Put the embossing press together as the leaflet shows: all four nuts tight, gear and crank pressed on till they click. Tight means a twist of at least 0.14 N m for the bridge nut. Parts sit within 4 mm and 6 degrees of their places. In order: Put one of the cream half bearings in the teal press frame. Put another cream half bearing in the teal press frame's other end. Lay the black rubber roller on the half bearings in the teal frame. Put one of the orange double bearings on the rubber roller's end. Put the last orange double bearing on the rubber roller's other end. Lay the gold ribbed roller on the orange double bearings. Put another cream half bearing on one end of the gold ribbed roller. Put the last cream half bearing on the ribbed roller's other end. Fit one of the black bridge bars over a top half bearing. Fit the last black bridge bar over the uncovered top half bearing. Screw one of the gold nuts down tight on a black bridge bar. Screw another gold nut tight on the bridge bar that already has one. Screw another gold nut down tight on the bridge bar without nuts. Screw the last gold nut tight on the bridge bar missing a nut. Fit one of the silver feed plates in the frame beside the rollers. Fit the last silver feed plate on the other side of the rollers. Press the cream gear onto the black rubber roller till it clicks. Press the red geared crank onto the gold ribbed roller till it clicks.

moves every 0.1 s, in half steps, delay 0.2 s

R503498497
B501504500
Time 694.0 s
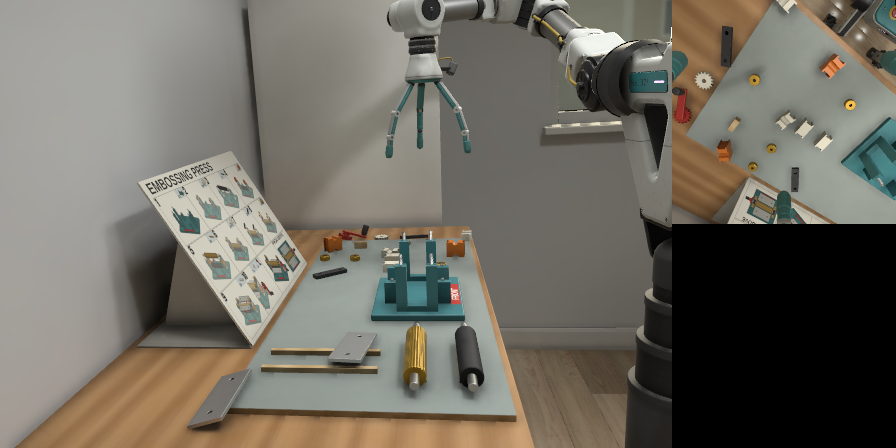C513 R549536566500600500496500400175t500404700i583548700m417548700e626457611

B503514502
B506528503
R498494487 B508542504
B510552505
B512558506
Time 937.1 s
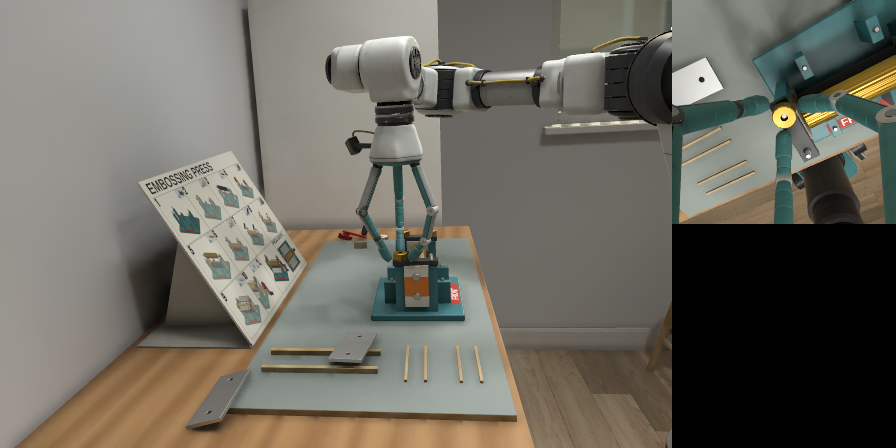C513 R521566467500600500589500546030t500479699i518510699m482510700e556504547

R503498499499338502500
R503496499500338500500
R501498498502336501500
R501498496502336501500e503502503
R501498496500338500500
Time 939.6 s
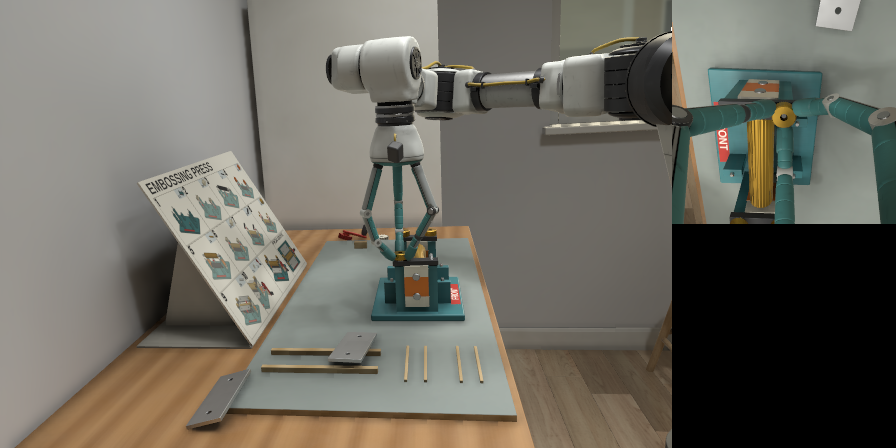C513 R521566467500600500428500570016t500486698i513507699m489508699e556505547

R501496496499662502500
R501496498499662502500
R501496498499662502500e508496507
R501496498500664500500
R501496496500664500500
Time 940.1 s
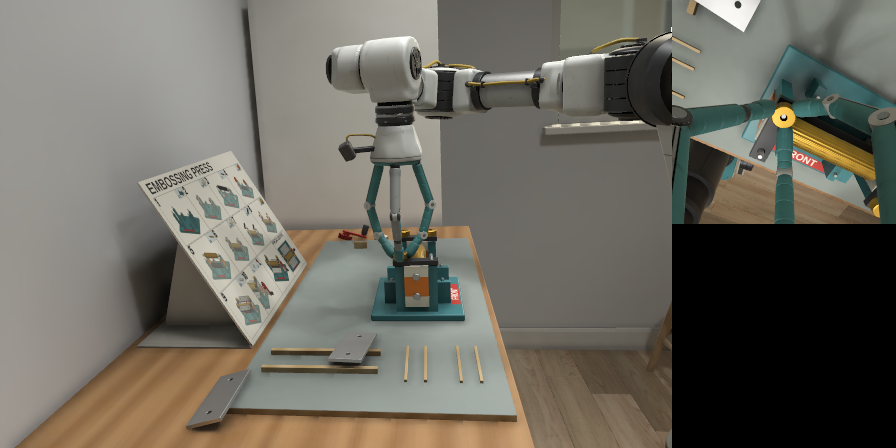C513 R521566467500600500531500595016t500486698i512508699m488507699e556505547

R501496496500664500500m516486492
R501496498500664500500e508496509
R501496498500664500500
R501496498500664500500
R501496498500664500500
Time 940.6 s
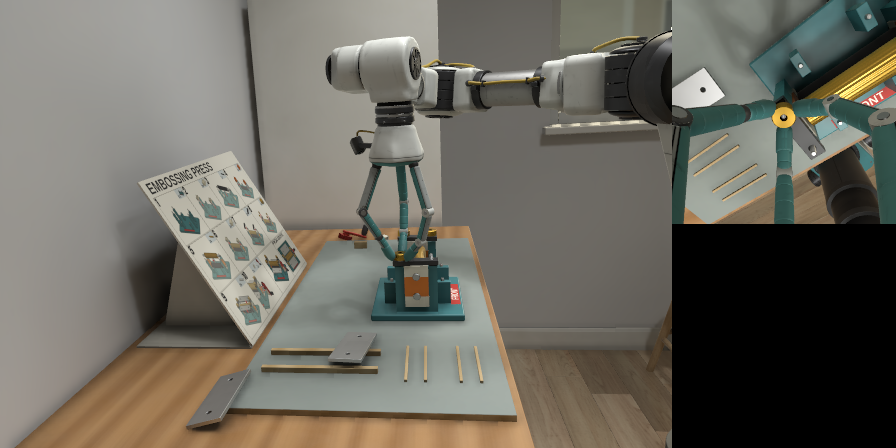C513 R521566467500600500599500513016t500486698i512508699m488507699e556504547

R501496498500662500500e506492506
R501496498500662500500
R501496498500664500500
R503496499500664500500
R503496499500656500500t500510497i487493495m512489495
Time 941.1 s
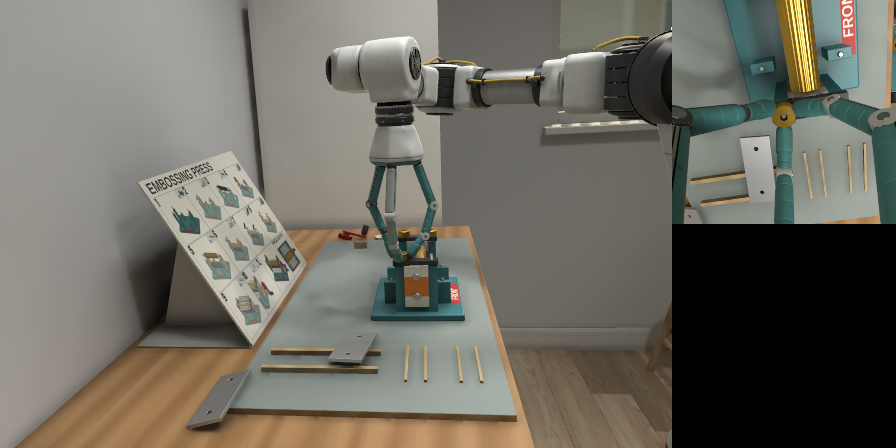C513 R521566467500600500555500417016t500486698i512508699m488507699e556503548

R503496499500610500500t500503499i496498499m504496499
Rt500499500i501500500m499500500
R503496499500522500500t500499500i501501500m499501500
Rt500498500i501501500m498501500
Rt500498500i502501500
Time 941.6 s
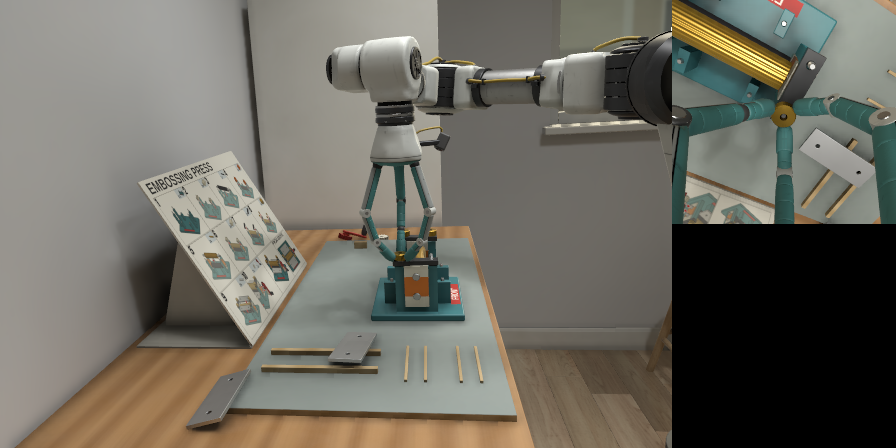C513 R521566467500600500478500402019t500484699i514508699m487508700e556503548

Rt500497500i503501500m497501500
Rt500498500
Rt500498500i502501500m497502500
R501498498500492500500t500498500m498501500
R501498498502452501500i501501500
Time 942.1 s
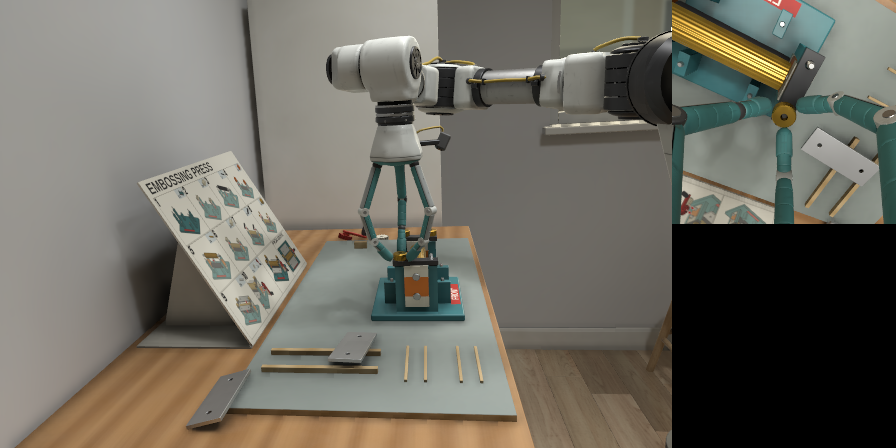C513 R521565467500600500477500403026t500481699i517510699m484510700e556503548

R503498497502408501500m499500500e503500503
R503500497502372501500t500499501
R503498497500356500500i501500500
R503498499500350500500
R501498498500346500500e503504503
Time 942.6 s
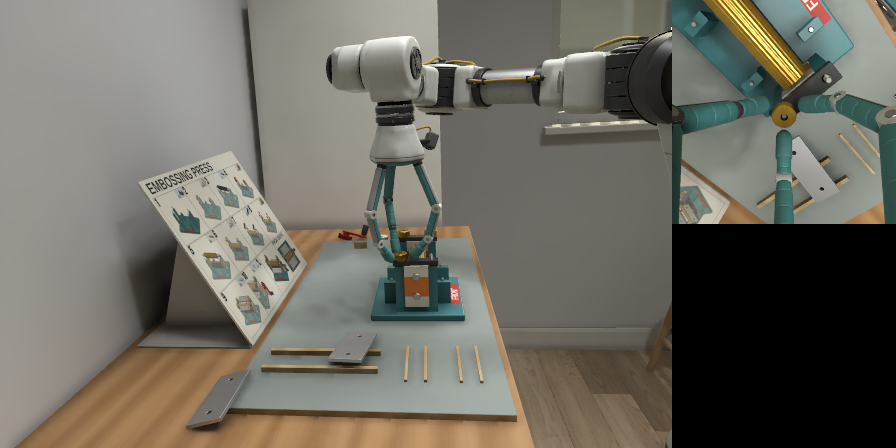C513 R521566467500600500525500403030t500478699i518511699m482510700e556503547

R503498499502346501500
R503498499502346501500
R503498497502346501500
R503498497500346500500e505502504
R501498496500346500500
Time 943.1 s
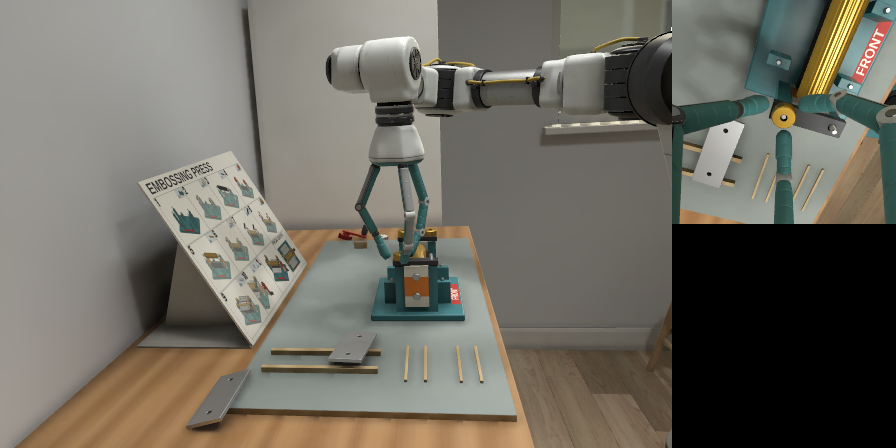C513 R521566467500600500596500473030t500478700i519511699m482510700e556504547

R501498498500346500500
R501498498500348500500
R503498499500346500500
R504498501500346500500m503505500e506502506
R503498503502346501500m503506500
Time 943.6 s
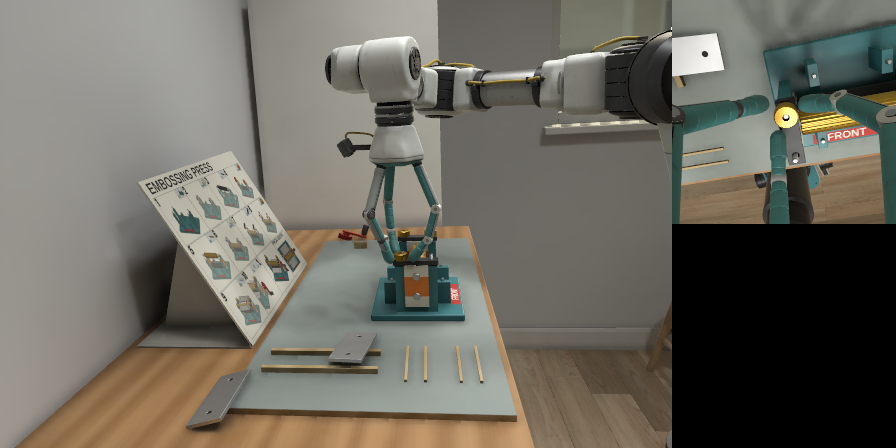C513 R521566466500600500571500571031t500478700i519511699m478505700e556505547

R502496501499346502500m501504500
R503498499500346500500
R503498497500346500500m501502500
R503498497500346500500m500499500e503500503
R501498496500346500500
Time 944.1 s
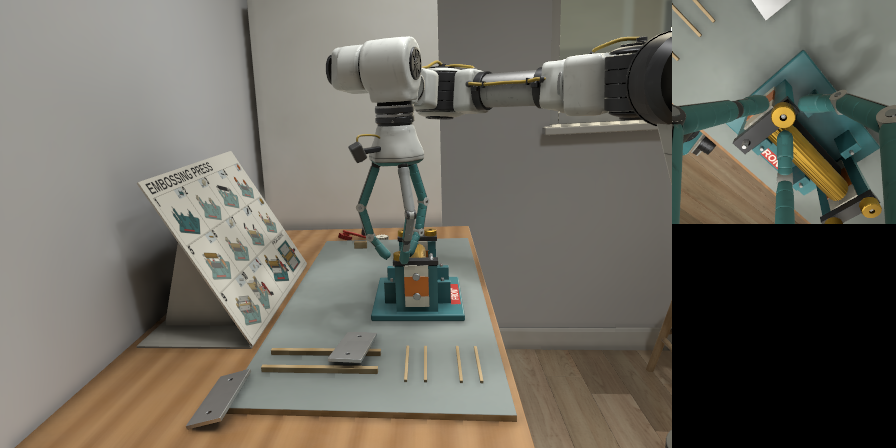C513 R521566467500600500473500596031t500478700i519511699m482512700e556505547

R501498498502346501500t500504500i498499500m502498500
R501496498500348500500t500506500i496498500m504497500
R504498501502354501500m504497500
R508498509502394501500t500508499i496498501m501499500
R507500517502444501500t500508497i496498499m509496497
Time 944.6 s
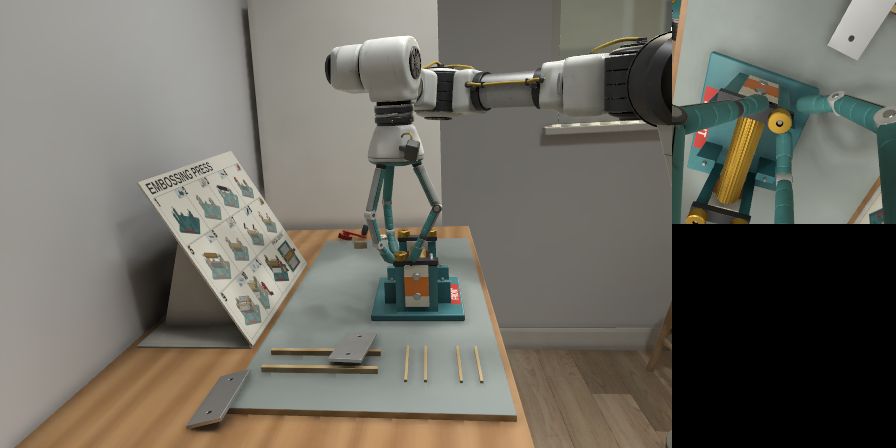C513 R520565465500600499403500525029t500478701i516509699m481511700e555506547

R503500509500514500500t500510496i489493495m515492494e505496504
R501498498501572498500t500515493i482489491m521488491e497494497
R499498496503612499500t500513495i480490491m516491493
R501496496500632500500t500514495i477491491m516489493
R501496496500638500500i477492491
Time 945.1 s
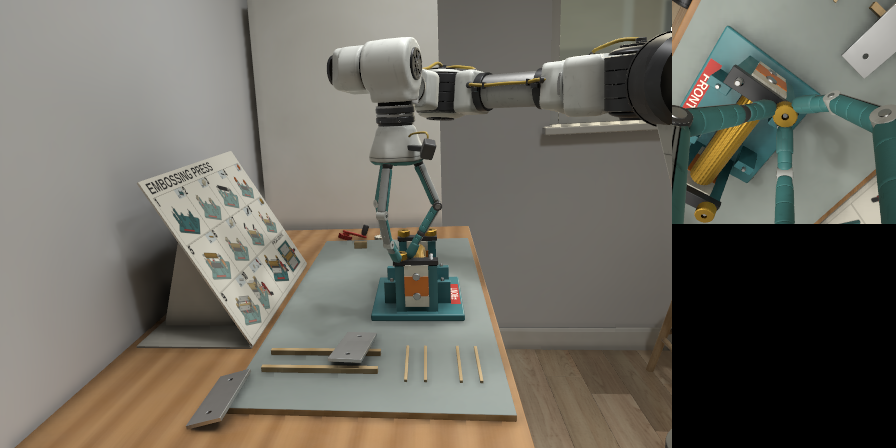C513 R521566467500600499401500513016t500486698i515505698m489508698e556506548

R501496496500640500500t500512496i480494493m514490494
R501496496500638500500t500510497i483495494m513492495e503494503
R501496498500640500500t500508497i485496495m511493496
R501496498500640500500m512493496
R503496499500640500500i486495495
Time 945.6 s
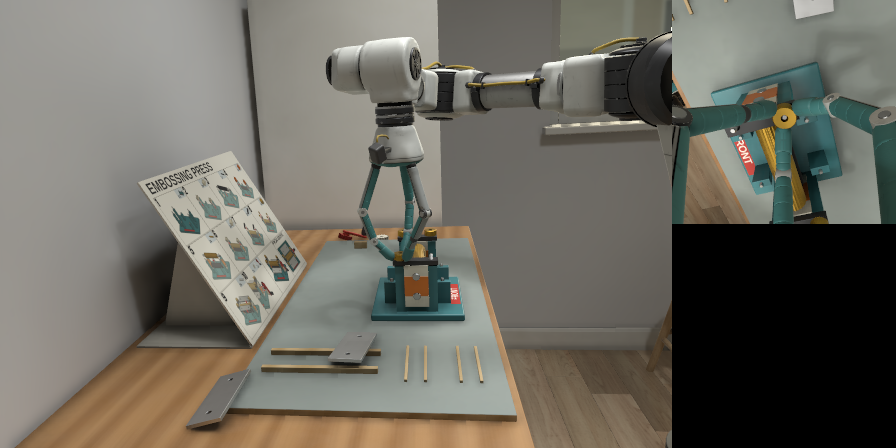C513 R521566467500600500452500588016t500486698i513507698m487507698e556506547

R503496499500638500500
R503496499500636500500
R503496497500624500500e505494504
R503496497500610500500
R503496497500598500500
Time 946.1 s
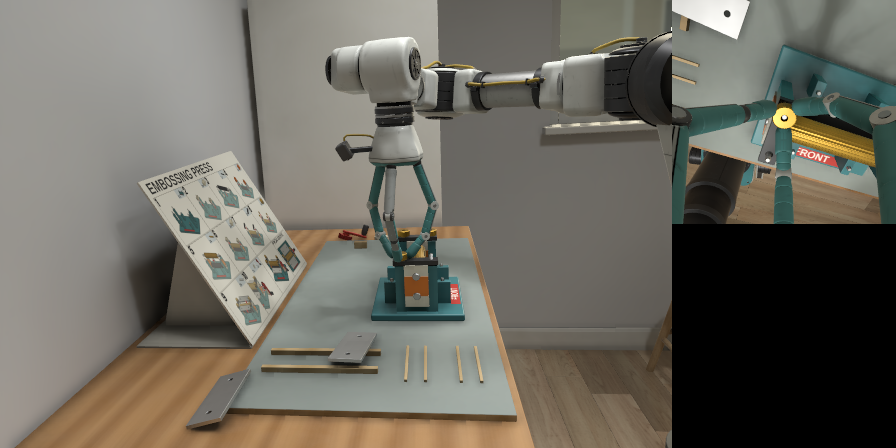C513 R521566467500600500543500590016t500486698i513507698m487507698e556505547

R503496497500592500500
R503496499500590500500
R503496499500588500500t500508498i484496495m512492495
R503496499502588501500
R501496498502588501500m510490495
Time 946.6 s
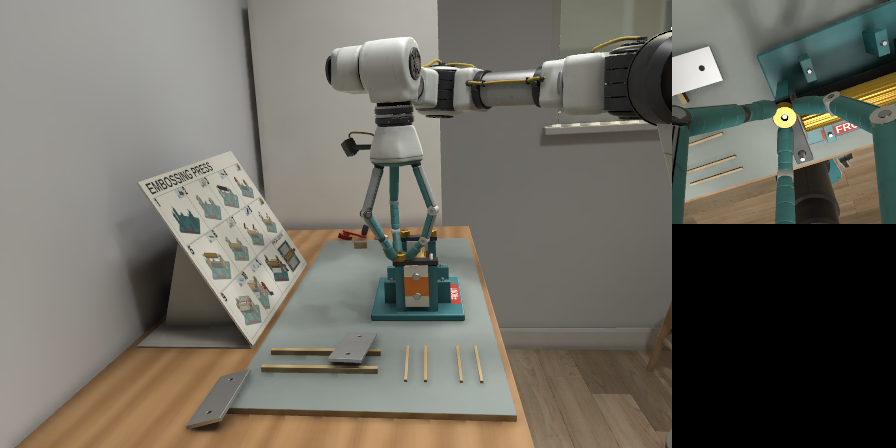C513 R521566467500600499590500543016t500486698i513507698m489509698e556504548

R501498498500590500500t500510497m510488495e502494501
R501498498500590500500t500512496i483494493m512486493
R503496499500590500500t500513495i480492492m514485492
R503496499500590500500t500514495i479492492m515484492
R503496499500590500500m515483492
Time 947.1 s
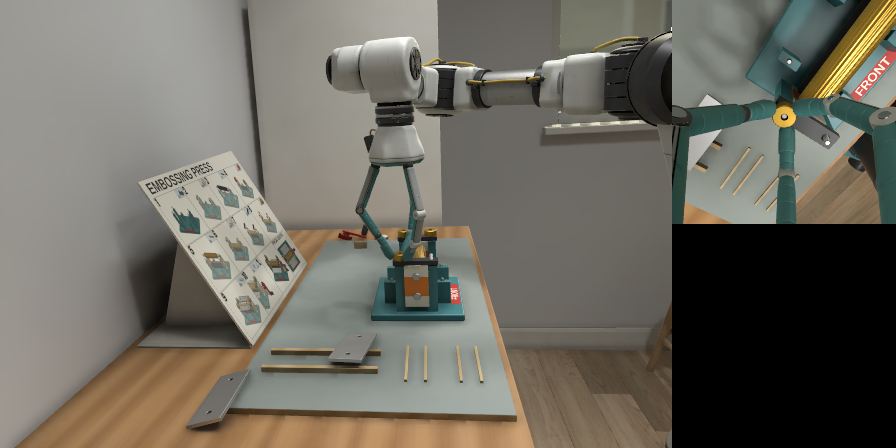C513 R521566467500600500599500484016t500486698i513507698m489509698e556504547

R503496499500590500500m514483492
R503496499500588500500
R503498499500588500500
R505498497500588500500i477495492m516487493e505496504
R503498497500586500500t501513496i477498492m517485492
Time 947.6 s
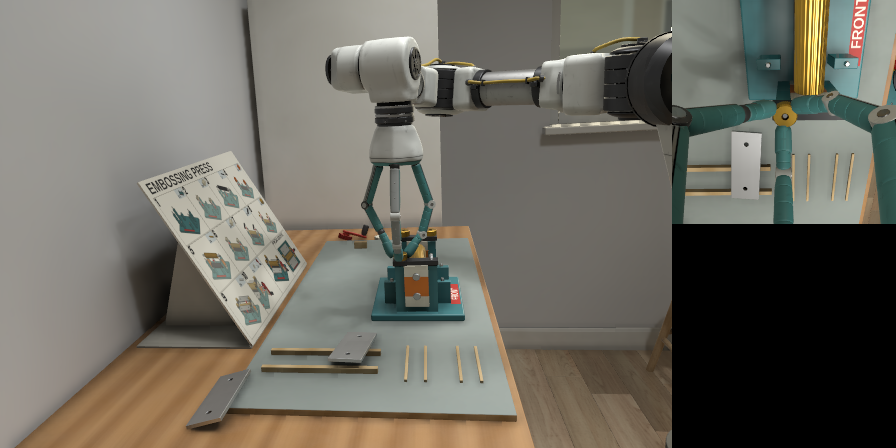C513 R521566467500600500572500430015t500486698i514505698m488507698e556504548

R501496496500562500500
R501498496500536500500t501513496i476503493m514481492
Rt501513496i476505493m513478492
Rt501513496i475506492m512477491
hold
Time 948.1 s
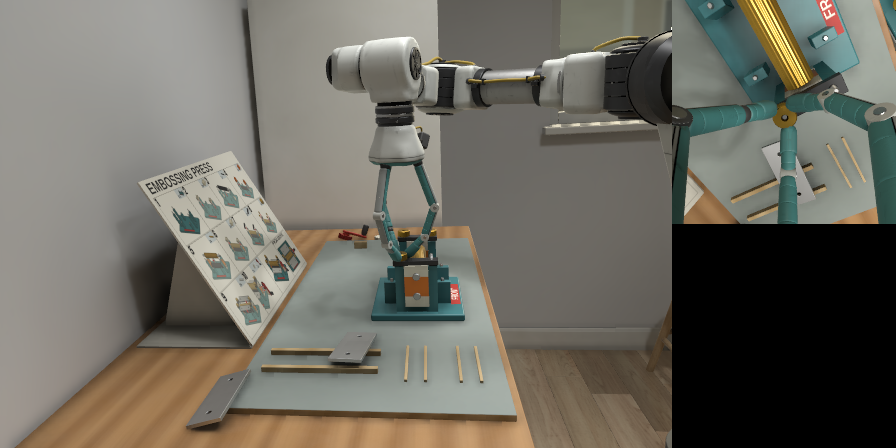C513 R521566467500600500535500406015t500487698i514501698m490511698e556503548

Rt501513496i474507492m512476491
R501496496500504500500
R501496496500520500500
R501498496500540500500
R501498496500556500500
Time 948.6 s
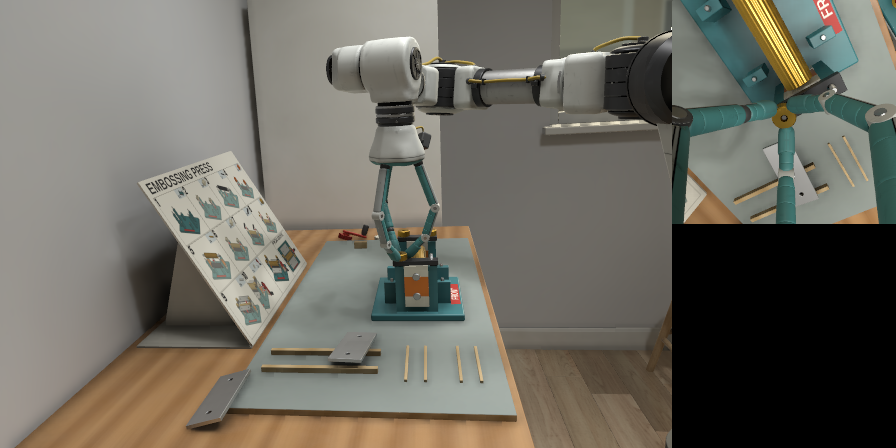C513 R521566467500600500533500405015t500487698i513503698m488509698e556503548

R499498496500564500500
R499498496500566500500
R499498496500564500500
R501498496499548502500
hold
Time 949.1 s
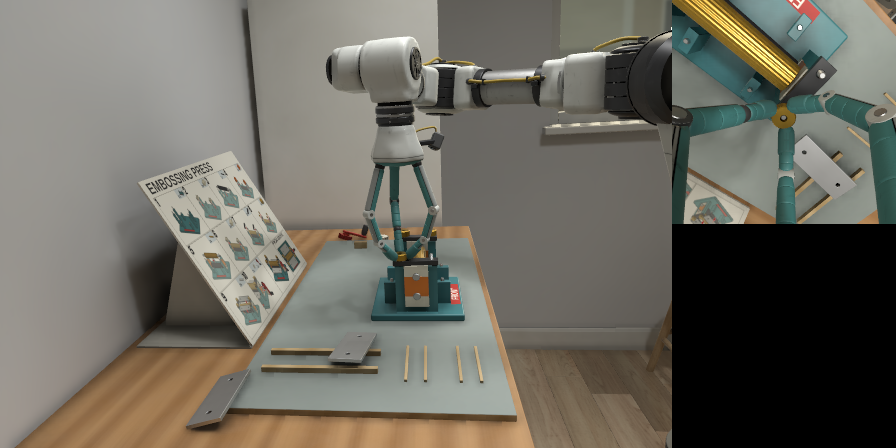C513 R521566467500600500496500400015t500486698i513502698m488509698e556503547

hold
Rt501514495i475506492m512475491
R503498499t501515495i490491496
Rt501518495i501485499m516489494
Rt500516495i502489500m513503498
